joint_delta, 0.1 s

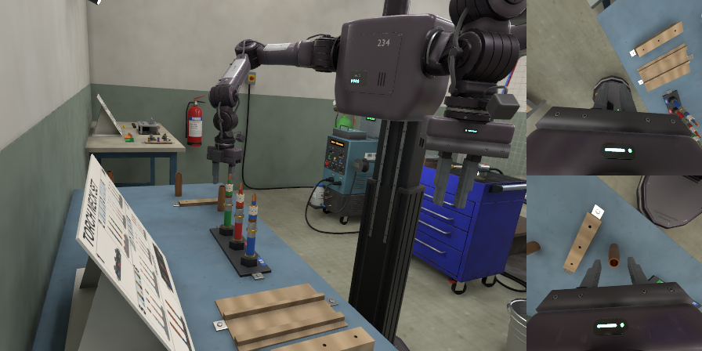R joints 91 71 -124 109 -58 -10 102, 376 -350 103, 0 0 -100, -40 92 0, 48. L joints 121 70 -123 101 -84 9 -23, 448 399 286, 0 0 -100, 63 -78 0, 20. Torso joints 825. Base. Camera 1002 612 434, -62 -74 -25, -78 62 8

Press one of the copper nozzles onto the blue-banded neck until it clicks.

R462475496469541494493500 B500500500
